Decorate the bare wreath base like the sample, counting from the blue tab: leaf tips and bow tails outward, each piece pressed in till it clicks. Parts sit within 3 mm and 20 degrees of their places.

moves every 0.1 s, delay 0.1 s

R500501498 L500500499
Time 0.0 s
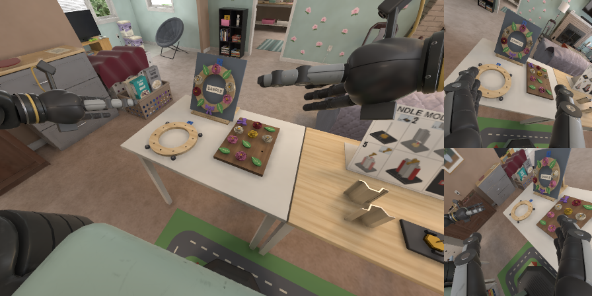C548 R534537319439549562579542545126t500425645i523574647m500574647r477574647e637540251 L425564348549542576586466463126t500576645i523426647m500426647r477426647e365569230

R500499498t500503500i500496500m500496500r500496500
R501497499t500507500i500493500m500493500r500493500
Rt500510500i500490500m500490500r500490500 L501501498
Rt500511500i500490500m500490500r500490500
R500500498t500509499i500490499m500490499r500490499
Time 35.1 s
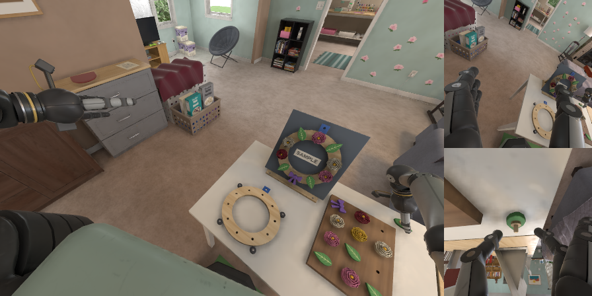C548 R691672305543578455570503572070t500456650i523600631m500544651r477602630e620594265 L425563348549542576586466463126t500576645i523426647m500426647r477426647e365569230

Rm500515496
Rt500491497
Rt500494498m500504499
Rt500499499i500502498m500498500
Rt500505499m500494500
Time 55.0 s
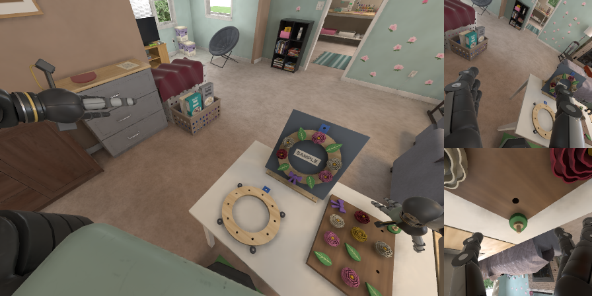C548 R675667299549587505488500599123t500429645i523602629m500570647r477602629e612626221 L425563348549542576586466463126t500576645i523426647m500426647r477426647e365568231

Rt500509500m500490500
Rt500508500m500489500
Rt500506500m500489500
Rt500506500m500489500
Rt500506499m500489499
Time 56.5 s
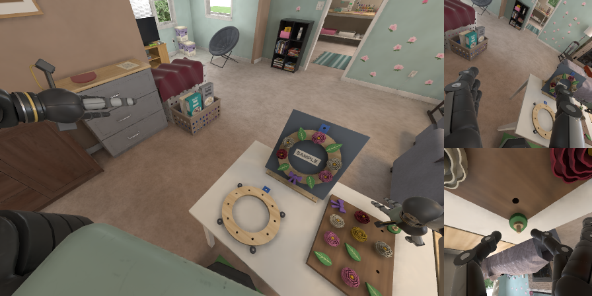C548 R675667299549587505488500599049t500463645i523602629m500530647r477602629e612626221 L425563348549542576586466463126t500576645i523426647m500426647r477426647e365568231

Rt500502500i500501500m500501500r500501500
Rt500502500m500504501
Rt500499501m500512503r500501499
hold
R500502500r500501499
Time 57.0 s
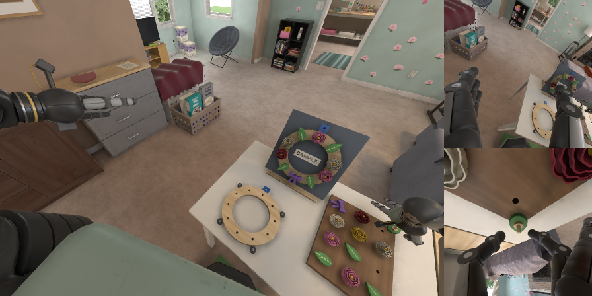C548 R675667299549587505488500599040t500469645i523603629m500526646r477602630e612626221 L425563348549542576586466463126t500576645i523426647m500426647r477426647e365568231

Rr500502498
hold
R500501499
hold
Rr500503497
R500502499
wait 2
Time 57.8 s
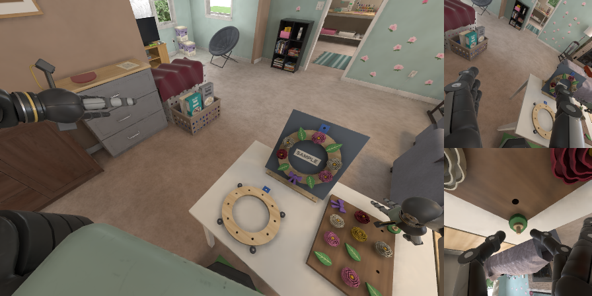C548 R675668299549587505488500599042t500469645i523603629m500529646r477601631e613625221 L425563348549542576586466463126t500576645i523426647m500426647r477426647e365568231

hold
hold
hold
R500502499
hold
hold
R500501500
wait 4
R500501499
hold
hold
R500505499501501499500
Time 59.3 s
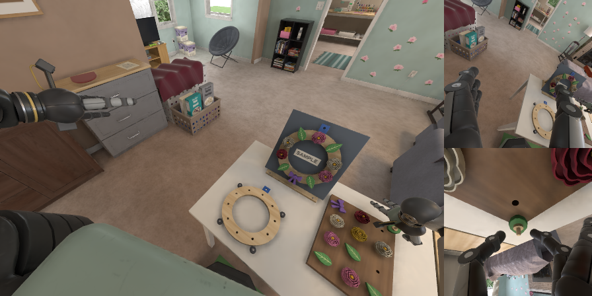C548 R675668299549587505488500599042t500469645i523603629m500529646r477601631e613625221 L425563348549542576586466463126t500576645i523426647m500426647r477426647e365568231

R501510499
R501510499500501500500
R501509499
R500507500
R500505499
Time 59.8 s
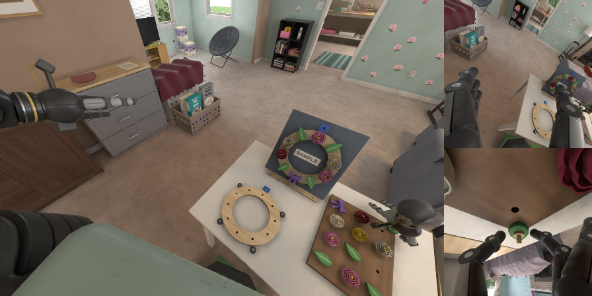C548 R675672299550586505490500600042t500469645i523603629m500529646r477601631e615624219 L425563348549542576586466463126t500576645i523426647m500426647r477426647e365568231

hold
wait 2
R500501500t500503500m500497500r500502498
Rt500507500m500493500
Rt500510500m500490500
Rt500502499i500499501m500497499r500502498
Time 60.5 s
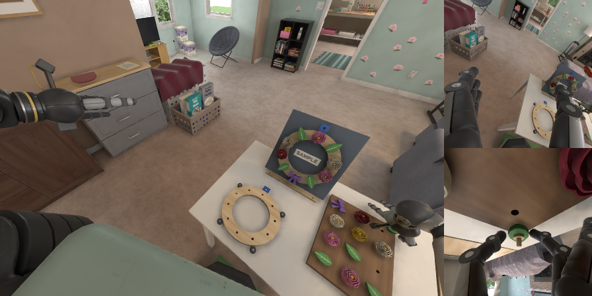C548 R675673299550587505490500599038t500471645i523603629m500527646r477600631e615623218 L425563348549542576586466463126t500576645i523426647m500426647r477426647e365568231

Rt500504499i500495504m500495499r500499500
Rt500504499i500494505m500493498r500498502
Ri500494505r500498502
Ri500494505m500494499r500499501
Ri500494505r500499501
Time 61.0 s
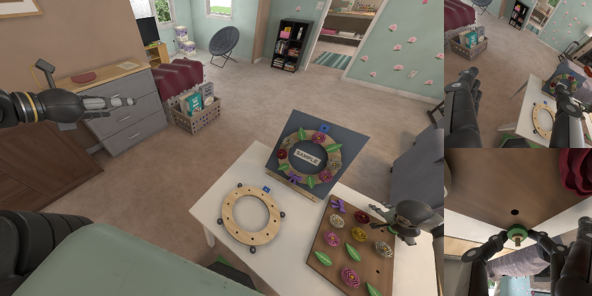C548 R675673299550587505490500599029t500475645i523598633m500522646r477596635e615623218 L425563348549542576586466463126t500576645i523426647m500426647r477426647e365568231

hold
Rt500504499i500498501r500499501
R500499499i500502499
R500496499
R500491499i500499501
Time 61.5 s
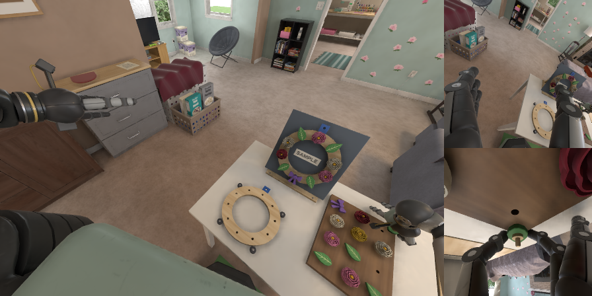C548 R675673299550587505490500599029t500475645i523592637m500522647r477595635e615623218 L425563348549542576586466463126t500576645i523426647m500426647r477426647e365568231

R500486500i500498501
R500482499501501500500i500499500
R501480498502503500500i500501499
R502480495505509500500
R504481492510518501500
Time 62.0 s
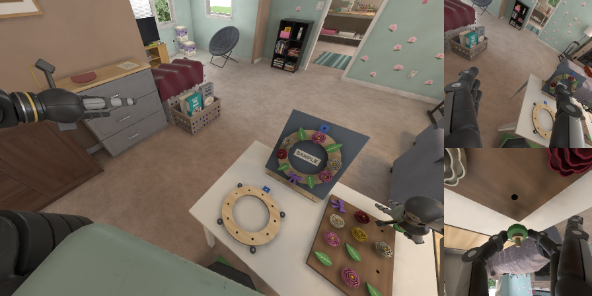C548 R675665298550587506492498600029t500475645i523590640m500522647r477595636e611626223 L425563348549542576586466463126t500576645i523426647m500426647r477426647e365568231

R504485490515525501500
R504489489520531501500
R505495488525533502500
R505499488530531502500
R504501488535528503500
